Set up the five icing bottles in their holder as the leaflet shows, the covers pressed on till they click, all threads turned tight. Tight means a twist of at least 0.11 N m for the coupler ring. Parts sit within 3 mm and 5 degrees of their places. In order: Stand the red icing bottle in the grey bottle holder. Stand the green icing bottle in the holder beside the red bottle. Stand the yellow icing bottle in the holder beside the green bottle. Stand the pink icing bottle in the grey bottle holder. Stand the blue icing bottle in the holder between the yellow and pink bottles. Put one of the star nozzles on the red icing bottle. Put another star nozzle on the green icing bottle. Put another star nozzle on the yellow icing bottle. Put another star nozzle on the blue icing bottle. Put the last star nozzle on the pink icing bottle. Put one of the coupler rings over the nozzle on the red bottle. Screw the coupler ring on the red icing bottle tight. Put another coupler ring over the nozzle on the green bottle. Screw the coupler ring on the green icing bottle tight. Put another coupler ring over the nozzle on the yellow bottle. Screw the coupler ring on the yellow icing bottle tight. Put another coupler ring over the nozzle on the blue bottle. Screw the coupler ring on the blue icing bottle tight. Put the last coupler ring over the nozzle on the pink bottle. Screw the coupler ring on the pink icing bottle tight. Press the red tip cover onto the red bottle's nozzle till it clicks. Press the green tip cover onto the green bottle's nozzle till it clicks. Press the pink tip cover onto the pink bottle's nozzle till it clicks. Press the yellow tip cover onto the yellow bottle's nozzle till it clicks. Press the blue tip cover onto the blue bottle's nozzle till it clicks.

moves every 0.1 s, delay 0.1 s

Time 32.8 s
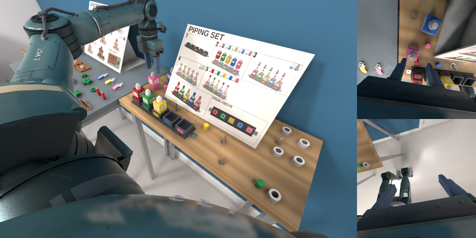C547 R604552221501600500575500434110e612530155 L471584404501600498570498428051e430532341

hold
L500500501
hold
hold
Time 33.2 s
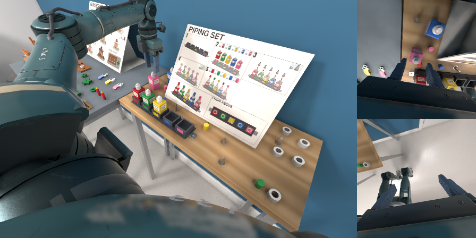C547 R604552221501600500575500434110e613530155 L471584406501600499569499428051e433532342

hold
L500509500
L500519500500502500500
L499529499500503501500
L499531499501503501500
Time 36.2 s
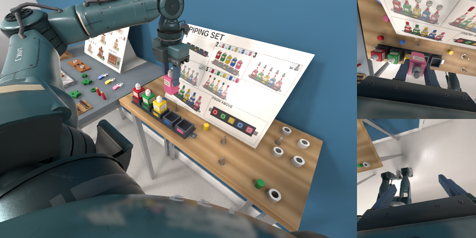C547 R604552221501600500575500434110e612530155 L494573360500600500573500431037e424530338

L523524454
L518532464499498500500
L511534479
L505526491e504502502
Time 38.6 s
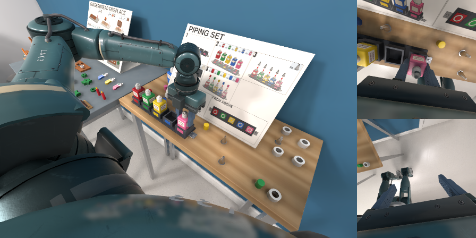C547 R604551221500600500575500434110e613530155 L505597339500600499576499435037e431533341

hold
hold
L500495500
L500482501501501500500
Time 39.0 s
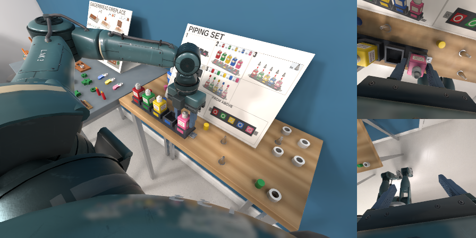C547 R604551221500600500575500434110e613530155 L505597339500600499576499435051e431533341

L498469505502504499500
L494460514503508497500
L488462526504512496500
L482474538504514495500
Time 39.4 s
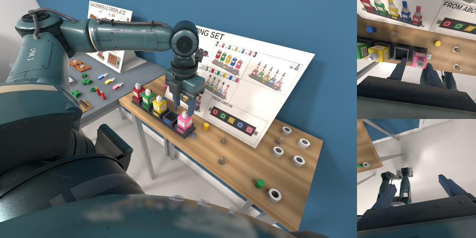C547 R604551221500600500575500434110e612530155 L503584343503600502570499429051e428531340

L478488546504514495500
L476497549504514495500
L475501550504514495500
L476502549504514494500
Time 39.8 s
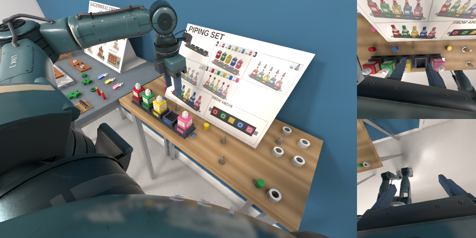C547 R604551221500600500575500434110e613530155 L494579362512599506554499416051e418534335

L476503549504515494500
L476502549504515494500
L477502549503514494500
L478502549503514493500e506496503
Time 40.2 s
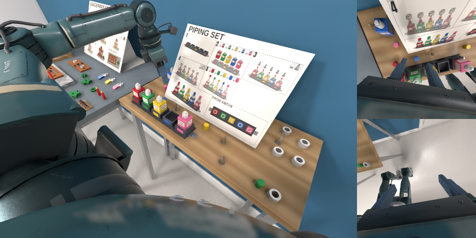C547 R604551221500600500575500434110e613530155 L484580383522597507536499407051e414536332

L482503549503515493500
L491503551502515493500
L504506549501514494500
L523507542501514494500
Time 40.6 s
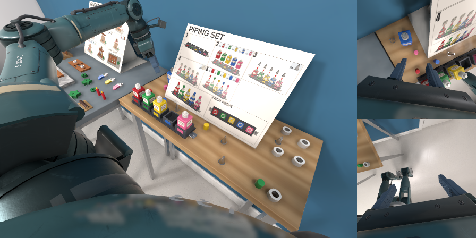C547 R604551221501600500575500434110e613530155 L477581404533594504515499401051e420534336

L536507530502513494500
L539506518501509496500
L531505509501505498500
L517503503500502499500
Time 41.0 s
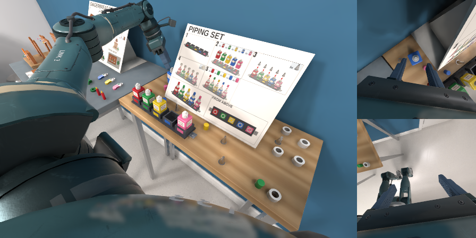C547 R604551221501600500575500434110e612530155 L490583415540592499500499400051e441535345

hold
hold
hold
L501508500
L501515500
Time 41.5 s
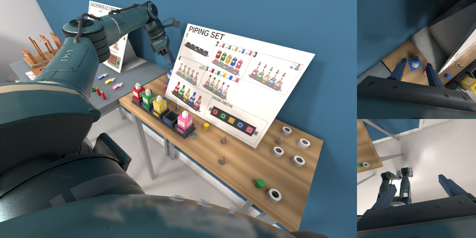C547 R604551221501600500575500434110e613530155 L493584416541591499499499400051e445536346

L500517500501500499500
L500513500
L500508500
hold
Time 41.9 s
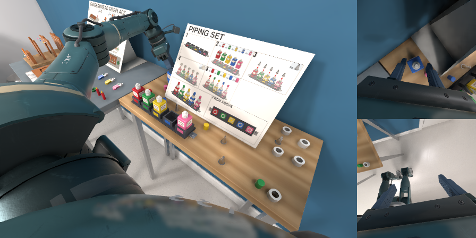C547 R604551221501600500575500434110e613530155 L493590416542591500499500400051e444538346

hold
hold
L499500500500500500465
hold
L500500500
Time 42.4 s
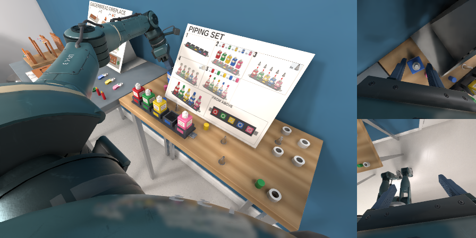C547 R604551221501600500575500434110e613530155 L493591416542591500499500400048e444539346

hold
hold
hold
hold
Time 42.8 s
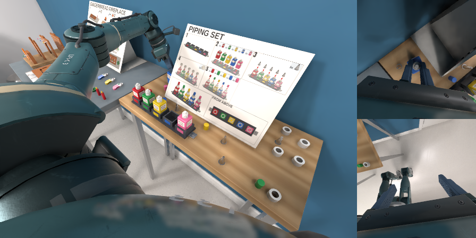C547 R604551221501600500575500434110e613530155 L493591416542591500499500400019e444539346

hold
L500497500500500500496
L499485499
L496470497500499500500e493486499
L487460490500498500500e478481494
L478458482500497500500
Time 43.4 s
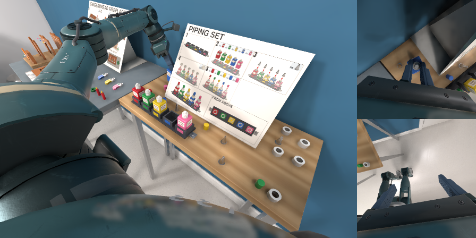C547 R604551221501600500575500434110e613530155 L492585415542591500500500400019e443536345

L469463475500497500500
L465469470499497500500
L466473465499497500500
L472474461499497500500
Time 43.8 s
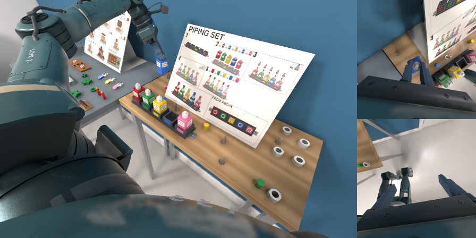C547 R604551221500600500575500434110e613530155 L481570405541591502504500400019e425532338

L484478455500497500500
L495482450500497500500
L509488449499497500500
L519493449499497500500
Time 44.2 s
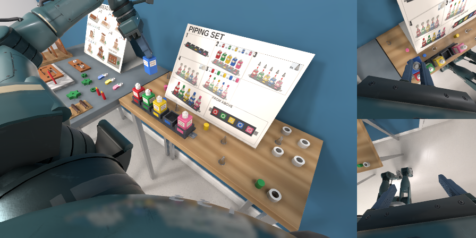C547 R604551221500600500575500434110e613530155 L473561387541591504509501400019e409536328

L527498450499497500500
L530502452499497499500
L531510454499498499500
L529519458499498500500
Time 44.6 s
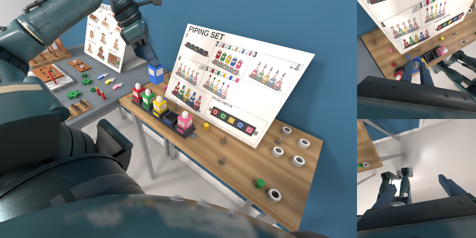C547 R604551221500600500575500434110e613530155 L483560366541591506514500401019e404538323

L524532465499497500500
L518541473499497500500
L511541483
L505534492
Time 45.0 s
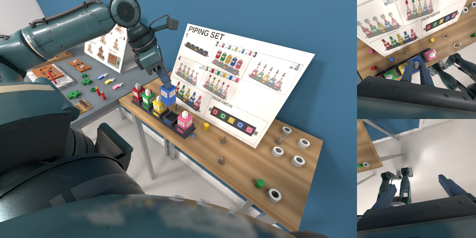C547 R604551221501600500575500434110e613530155 L493572352540591507518500402019e403540322

L501520497
L500507499500499500500
L500500500
L500499500500500500500
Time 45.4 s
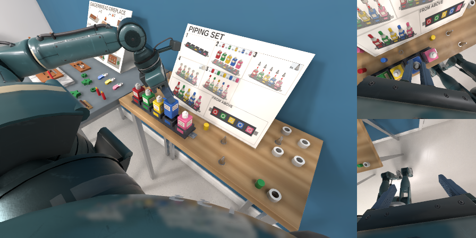C547 R604551221501600500575500434110e613530155 L494581349540591507519499402019e402540321

hold
hold
L500506501
L501513501500500499500
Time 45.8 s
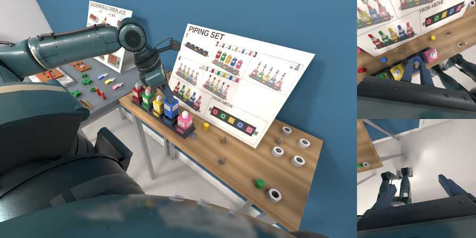C547 R604551221501600500575500434110e613530155 L494581350540591507519499402019e402540321

L500517500
L500516499
L500514499
L500510500
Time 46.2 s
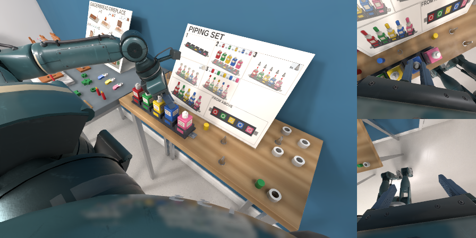C547 R604551221501600500575500434110e613530155 L494588350541591507519499402019e401541320

L500506500
hold
hold
hold
L500501500500500500533
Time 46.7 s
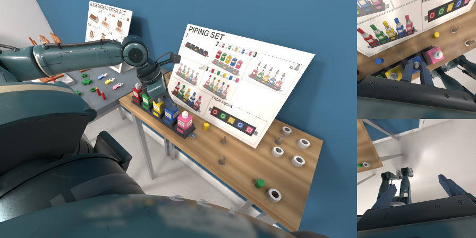C547 R604551221501600500575500434110e613530155 L494590350541591507519499402019e401541320

hold
hold
hold
hold
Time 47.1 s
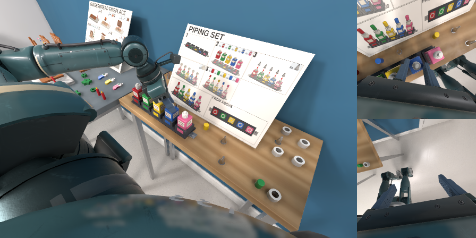C547 R604551221500600500575500434110e613530155 L494590350541591508519500402041e401541320

hold
L500494501500499501500
L499483502500496503500
L501477507499493506500
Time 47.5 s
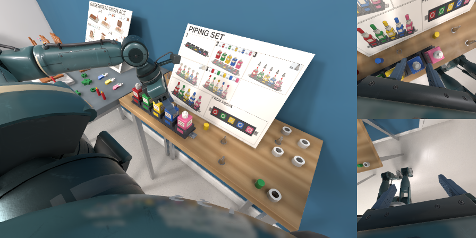C547 R604551221501600500575500434110e613530155 L494589350540591507519499402052e402541320

L503479513497489509500
L506488521496486511500
L508500525496486511500
L508511525496486511500
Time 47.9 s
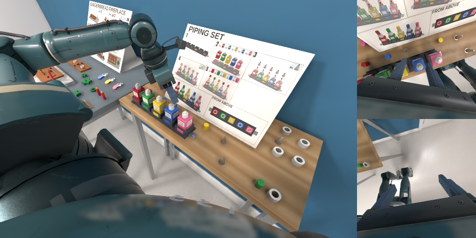C547 R604551221501600500575500434110e613530155 L495581355528596509534499406052e409538328

L506519523495485511500
L504524518494485511500
L502528512494485510500e525498514
L501528507495487509500
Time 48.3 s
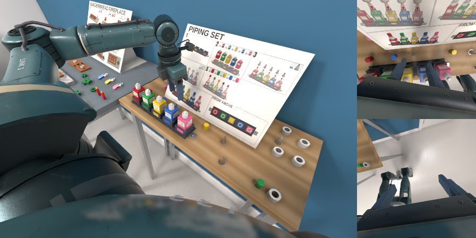C547 R604551221501600500575500434110e613530155 L498588364511599505553499415052e421537337

L499524503496490507500
L499517500497494504500
L499508500
L500502500
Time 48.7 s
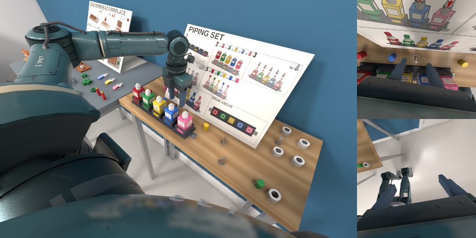C547 R604552221501600500575500434110e612530155 L498598366500600499565500424052e428537340

hold
hold
L500509500
L500519499
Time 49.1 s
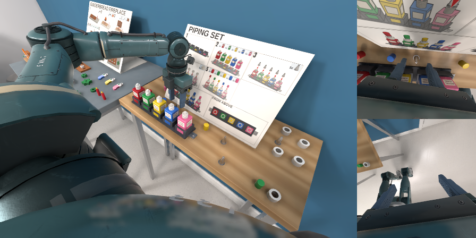C547 R604552221500600500575500434110e612530155 L498599366500600499565499424052e428538340

L500521499
L501516500
L500509500
hold
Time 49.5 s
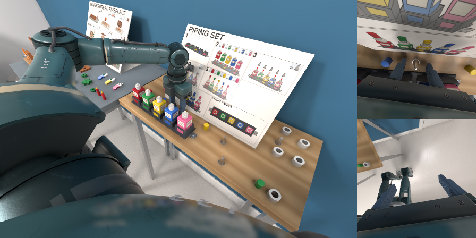C547 R604552221500600500575500434110e613530155 L498607366500600499565499424052e429540341

L500500500
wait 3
L500500500501500500461
hold
L500500500500500500500
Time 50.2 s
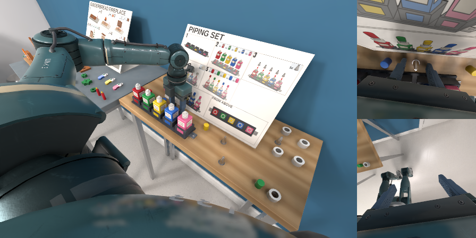C547 R604552221501600500575500434110e613530155 L498607366500600500565500424049e429540341

hold
hold
hold
hold
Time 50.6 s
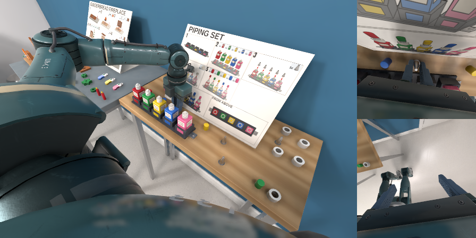C547 R604552221501600500575500434110e613530155 L498607366500600500565500424016e429540341

hold
L499492500500500500497
L498478500500500500497
L492465503
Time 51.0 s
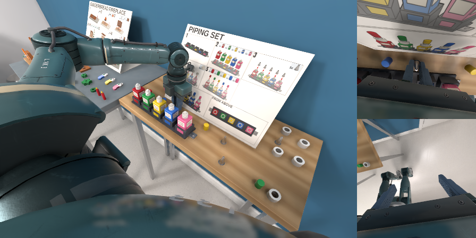C547 R604552221500600500575500434110e612530155 L498605366500600500565500424015e429540340

L481457507
L470459511
L460466515
L454473517
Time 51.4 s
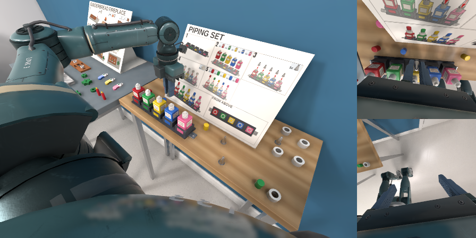C547 R604552221500600500575500434110e612530155 L488588369500600500565500424015e422537337

L452476518
L452480518
L452486517
L459498514
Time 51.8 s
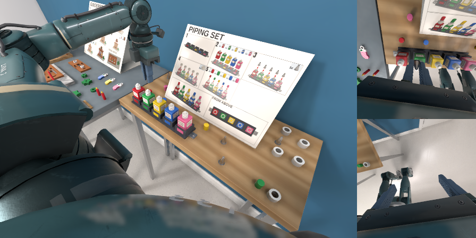C547 R604552221500600500575500434110e612530155 L468579377501600500565499424015e412537331

L473510509
L487514505
hold
L500502500
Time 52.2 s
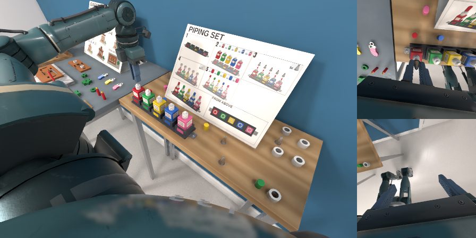C547 R604552221500600500575500434110e612530155 L458582380501600500565499424015e407539326

hold
hold
hold
L500503500
L500506501499500501500
